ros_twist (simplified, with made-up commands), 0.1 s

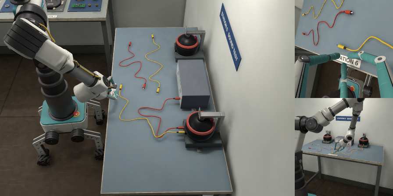R 375 -263 53, 34 62 -71, -35 -62 -71, 21, tips 0 -17 199, 14 8 200, -15 9 200. Base. Camera 443 -1214 1128, 7 63 -77, 99 -11 0

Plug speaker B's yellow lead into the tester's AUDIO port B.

twist: {linear: {x: 0.070, y: 0.070, z: -0.052}, angular: {x: 0.00, y: 0.00, z: 0.00}}
gripper: {position: 0.021}
thumb: {thumb_x: 0.000, thumb_y: 0.000, thumb_z: 0.000}
index: {index_x: 0.000, index_y: 0.000, index_z: 0.000}
middle: {middle_x: 0.000, middle_y: 0.000, middle_z: 0.000}
cmd_vel: {linear: {x: 0.000, y: 0.000}, angular: {z: 0.00}}
